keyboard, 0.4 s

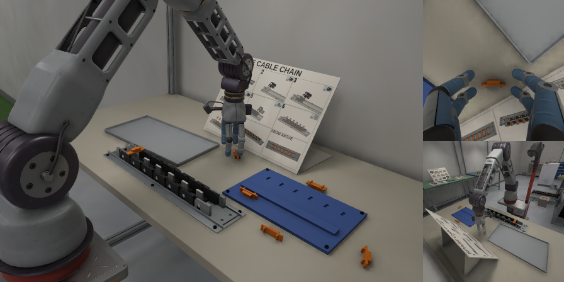R 76 461 965, 1 100 0, -10 0 99, 65, tips 18 -41 147, 18 41 147, -18 41 147, -18 -41 147. Base. Camera 1341, 1 42 91, 100 -3 0

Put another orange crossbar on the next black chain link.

> f4 w1
